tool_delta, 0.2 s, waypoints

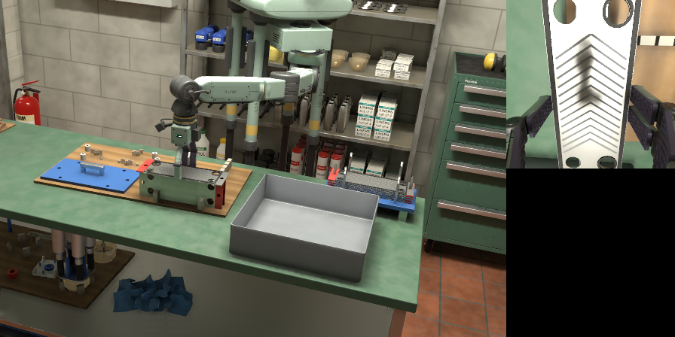R -151 757 1610, 1 100 -1, 22 1 97, 89. Base. Camera 870, 3 42 91, 100 -7 0

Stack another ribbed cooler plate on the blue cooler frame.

R482507485500500489491
